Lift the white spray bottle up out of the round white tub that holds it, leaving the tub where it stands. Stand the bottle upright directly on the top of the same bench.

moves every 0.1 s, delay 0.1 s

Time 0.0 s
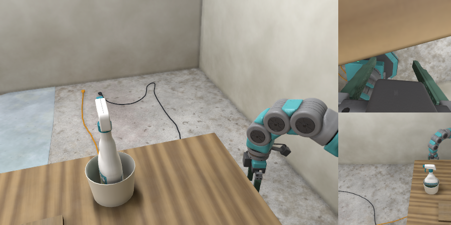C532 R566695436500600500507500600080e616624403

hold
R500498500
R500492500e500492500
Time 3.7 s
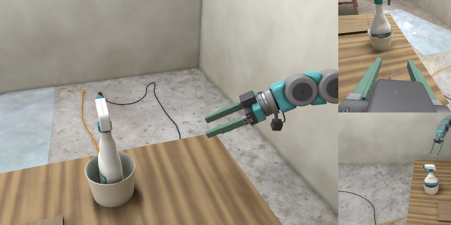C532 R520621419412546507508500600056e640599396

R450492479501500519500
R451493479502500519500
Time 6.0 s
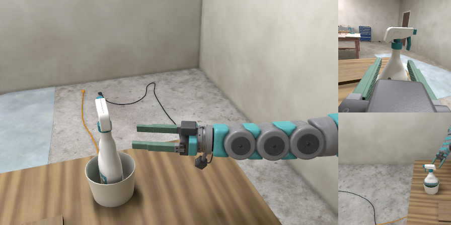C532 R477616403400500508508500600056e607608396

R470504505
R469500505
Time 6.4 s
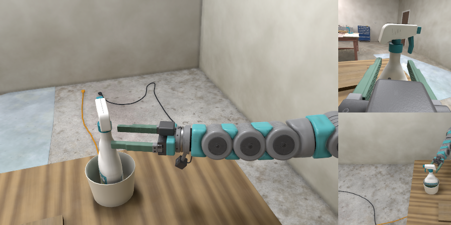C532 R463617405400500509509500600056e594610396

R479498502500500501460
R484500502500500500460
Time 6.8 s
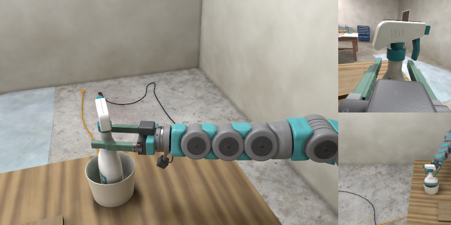C532 R453618406400501509509500600053e584612396

R501498501500500501460
R501499501500500500464
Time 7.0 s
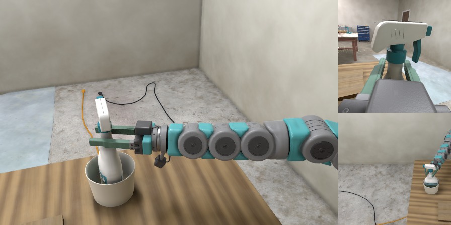C532 R452617406400500509509500600035e582612396

R501499501
hold
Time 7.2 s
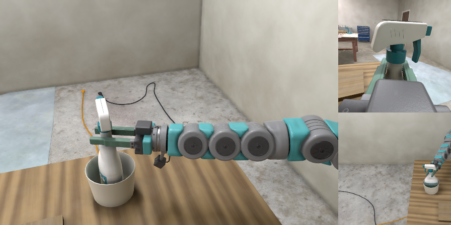C532 R452617407400500509509500600031e582612396

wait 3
R502499501
hold
R502499501
hold
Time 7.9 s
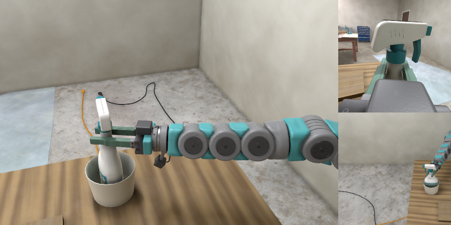C532 R452617407400500509509500600031e583612396

hold
R502503501
R502506501500500500500
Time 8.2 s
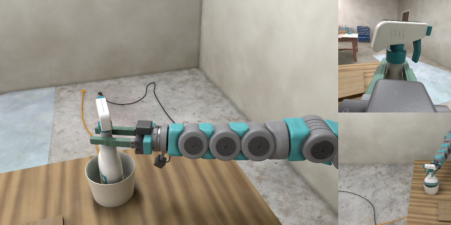C532 R452617407400500509509500600031e583612396

R503508501499500500500
R503510501
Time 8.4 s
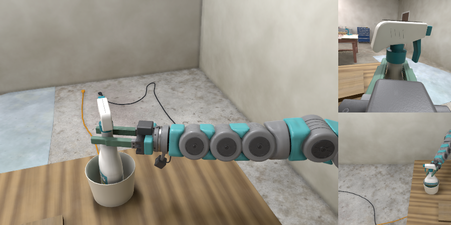C532 R452617407400498509509501600031e583612397

R503510502499500500500
R504510502499499500500
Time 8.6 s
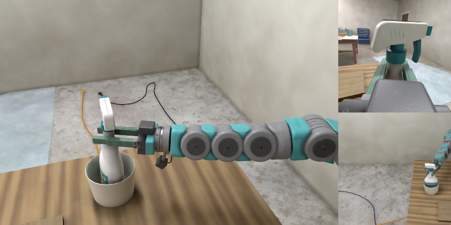C532 R453617407400497510510501600031e583613398

R505509502499499501500
R507509503498500501500
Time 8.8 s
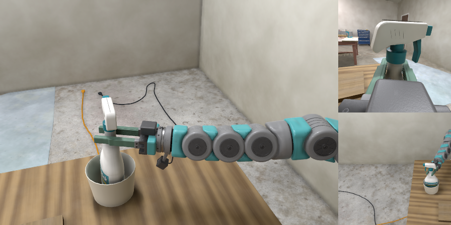C532 R454617407401496509509502600031e584613399

R509509504498500501500
R510509504497499502500e509506516
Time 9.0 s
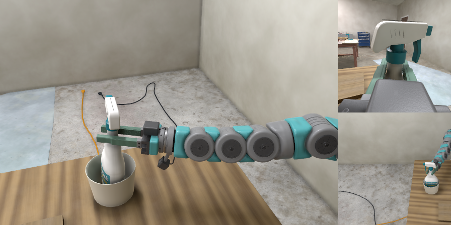C532 R456616408401493510509504599031e586613400

R511509504497499502500e509507519
R511510504497499502500
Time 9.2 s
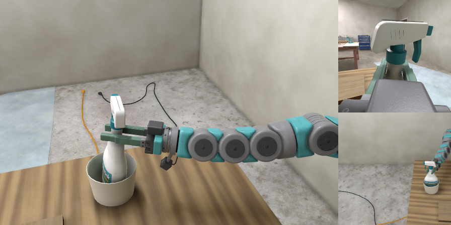C532 R458616409401490509509506599031e587614403

R512508504497500503500
R511508504497499503500
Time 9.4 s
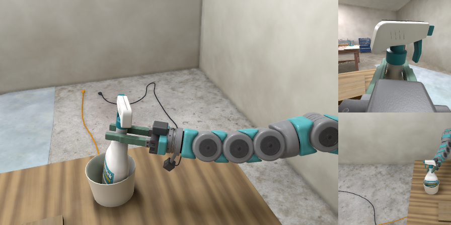C532 R461616410401487510509509599031e590615407

R509507503498499502500
R507506502498499502500
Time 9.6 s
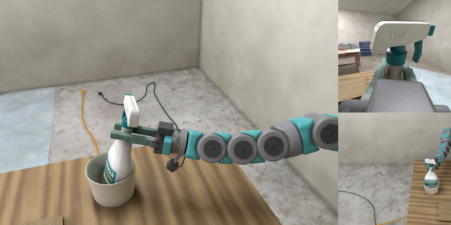C532 R464616411402484510508511599031e592617410

R505506501
R503506500499500500500
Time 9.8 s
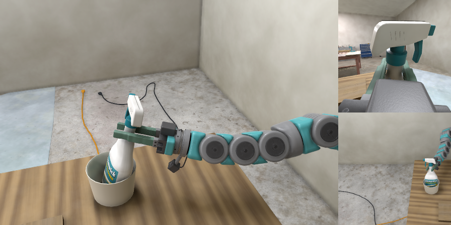C532 R465616411402482510507513599031e593618413

hold
hold
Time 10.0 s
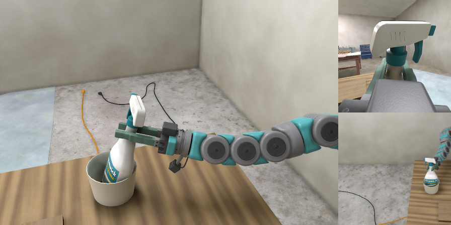C532 R466616411402482510507513599031e594618414

hold
hold
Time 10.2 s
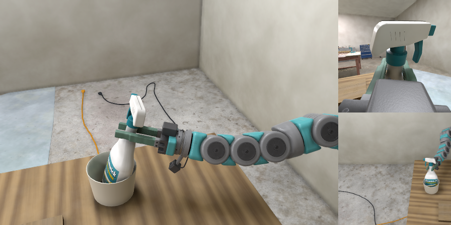C532 R466616411402482510508513599031e594618413

hold
R496499498500500499500
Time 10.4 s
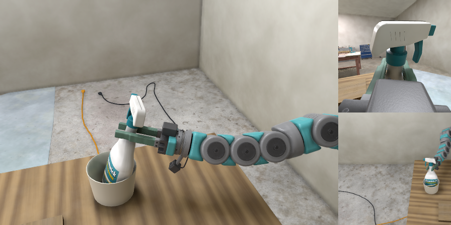C532 R466616411402482510508513599031e594618413

R491493497501500499500
R483487495503500500500
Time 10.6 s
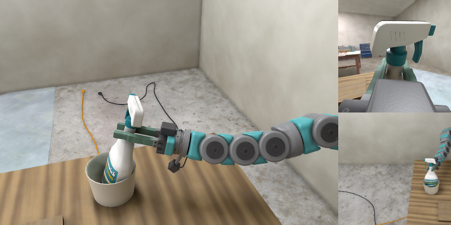C532 R464616411402483510508512599031e593618412

R476482493505501500500
R471480492506502496500
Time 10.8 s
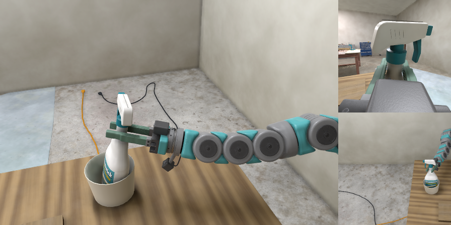C532 R459614409402484509508509599031e590617410

R473484491505501493500
R484489493503500496500
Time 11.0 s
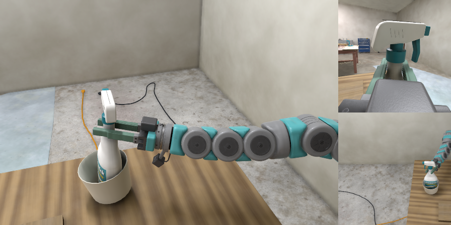C532 R452611407401489510509504599031e584614403

hold
hold
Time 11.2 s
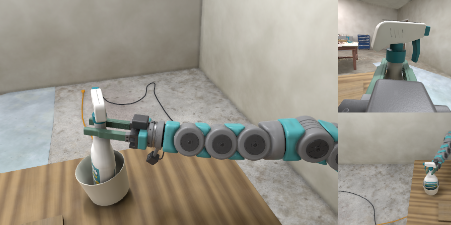C532 R449609406401491509509502600030e580613398

R502497501500500500500
hold
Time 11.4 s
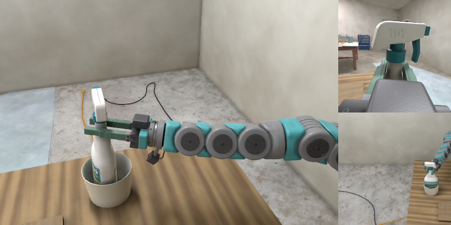C532 R450609406401491509509502600030e581613398

hold
R501498502
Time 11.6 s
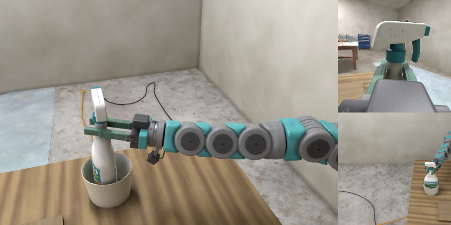C532 R450609406401491509509502600030e581613397

hold
hold
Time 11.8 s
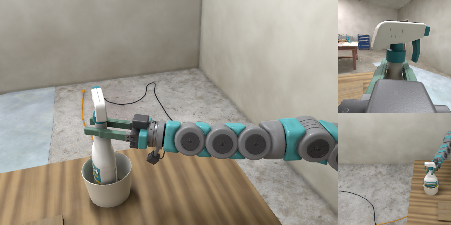C532 R450609406401491509509502600030e581613398

R501497501
hold
hold
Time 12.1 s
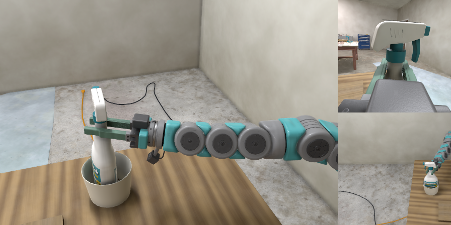C532 R450609406401491509509502600030e581613398

R501498501
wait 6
R498486501501500499500
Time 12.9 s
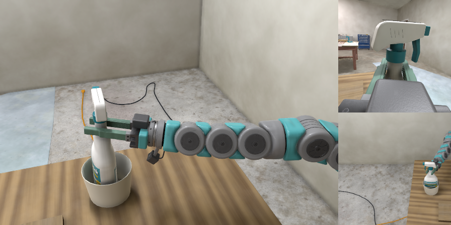C532 R449609406401491509509502600030e581613398

R496474500501500498500
R498465499
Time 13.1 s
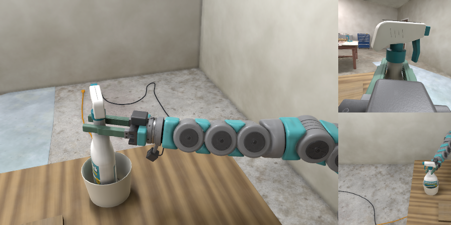C532 R448606406401493510509501600030e580612396

R501464501501500500500
R502467501
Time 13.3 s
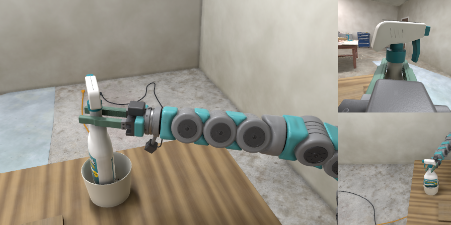C532 R448599405401494510510501600030e579611392

R502477501
R502486501
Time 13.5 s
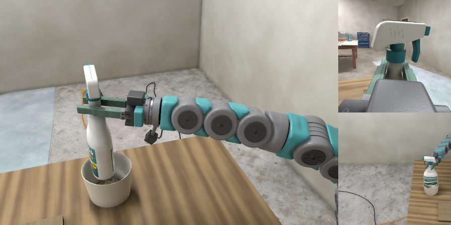C532 R448593405401494510510500600030e578610390

hold
R501497500
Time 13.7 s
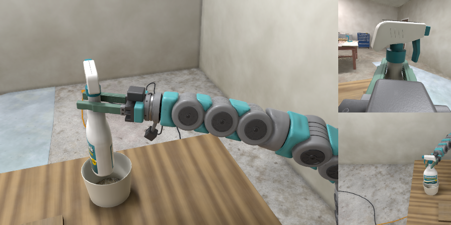C532 R448592406401493510510500600030e577609390

hold
R503498502
